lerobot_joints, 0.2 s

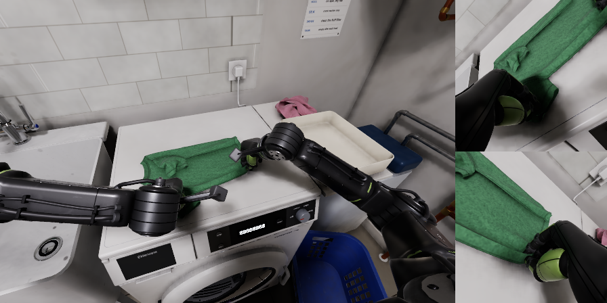R joints 39 47 -35 121 36 -88 44, 486 -221 865, 6 1 -100, 100 4 6, 0, tips 16 48 121, 23 57 125, 3 54 124, -12 50 122, -28 53 109. L joints 96 19 -105 125 48 -87 109, 403 4 866, 6 -1 -100, -100 5 -6, 0, tips 13 -58 118, 22 -52 126, 3 -51 126, -12 -47 122, -28 -49 109. Torso joints 341. Base. Head -18 42. Camera 100 -27 1316, 71 -23 -67, -31 -95 0
{"right_j1.pos": 39.0, "right_j2.pos": 46.5, "right_j3.pos": -35.2, "right_j4.pos": 121.4, "right_j5.pos": 36.4, "right_j6.pos": -88.1, "right_j7.pos": 44.4, "right_grip.pos": 0, "right_thumb_x.pos": 15.6, "right_thumb_y.pos": 48.1, "right_thumb_z.pos": 120.6, "right_index_x.pos": 22.5, "right_index_y.pos": 56.6, "right_index_z.pos": 125.3, "right_middle_x.pos": 3.1, "right_middle_y.pos": 53.7, "right_middle_z.pos": 124.3, "right_ring_x.pos": -12.3, "right_ring_y.pos": 50.3, "right_ring_z.pos": 121.5, "right_little_x.pos": -27.9, "right_little_y.pos": 52.6, "right_little_z.pos": 109.3, "left_j1.pos": 95.9, "left_j2.pos": 19.3, "left_j3.pos": -104.8, "left_j4.pos": 125.2, "left_j5.pos": 47.6, "left_j6.pos": -87.4, "left_j7.pos": 108.7, "left_grip.pos": 0, "left_thumb_x.pos": 13.5, "left_thumb_y.pos": -58.1, "left_thumb_z.pos": 118.4, "left_index_x.pos": 21.9, "left_index_y.pos": -51.8, "left_index_z.pos": 125.7, "left_middle_x.pos": 3.0, "left_middle_y.pos": -50.7, "left_middle_z.pos": 125.9, "left_ring_x.pos": -12.3, "left_ring_y.pos": -46.9, "left_ring_z.pos": 121.6, "left_little_x.pos": -28.1, "left_little_y.pos": -48.6, "left_little_z.pos": 109.5, "t1.pos": 340.8, "forward.pos": 0.0, "left.pos": 0.0, "turn_left.pos": 0.0, "pan.pos": -18.1, "tilt.pos": 41.9}

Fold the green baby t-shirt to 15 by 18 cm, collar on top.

{"right_j1.pos": 38.7, "right_j2.pos": 46.4, "right_j3.pos": -35.5, "right_j4.pos": 121.1, "right_j5.pos": 36.4, "right_j6.pos": -88.0, "right_j7.pos": 44.3, "right_grip.pos": 0, "right_thumb_x.pos": 20.5, "right_thumb_y.pos": 76.2, "right_thumb_z.pos": 103.2, "right_index_x.pos": 19.4, "right_index_y.pos": 35.1, "right_index_z.pos": 115.4, "right_middle_x.pos": 4.6, "right_middle_y.pos": 43.5, "right_middle_z.pos": 119.9, "right_ring_x.pos": -12.3, "right_ring_y.pos": 49.8, "right_ring_z.pos": 121.5, "right_little_x.pos": -27.9, "right_little_y.pos": 51.4, "right_little_z.pos": 109.2, "left_j1.pos": 95.8, "left_j2.pos": 19.2, "left_j3.pos": -104.9, "left_j4.pos": 125.1, "left_j5.pos": 47.6, "left_j6.pos": -87.3, "left_j7.pos": 108.7, "left_grip.pos": 0, "left_thumb_x.pos": 15.2, "left_thumb_y.pos": -46.0, "left_thumb_z.pos": 124.2, "left_index_x.pos": 21.5, "left_index_y.pos": -46.7, "left_index_z.pos": 124.4, "left_middle_x.pos": 3.9, "left_middle_y.pos": -46.6, "left_middle_z.pos": 125.1, "left_ring_x.pos": -12.3, "left_ring_y.pos": -47.3, "left_ring_z.pos": 121.6, "left_little_x.pos": -28.0, "left_little_y.pos": -48.5, "left_little_z.pos": 109.4, "t1.pos": 340.6, "forward.pos": -0.1, "left.pos": 0.0, "turn_left.pos": 0.0, "pan.pos": -18.1, "tilt.pos": 41.9}
